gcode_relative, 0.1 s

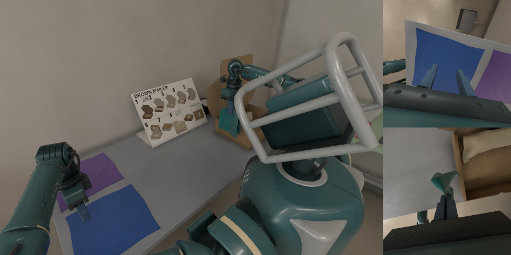R 447 -296 212, -1 0 -100, -4 -100 0, 3. L 444 399 120, -1 0 -100, 100 -1 -1, 46. Base. Camera -52 391 624, 65 -56 -52, -66 -75 -2

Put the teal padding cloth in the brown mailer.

T1 G91 G1 X-3.1 Y-9.8 Z-6.5 A0.7 B0.0 C-0.1 S3.5
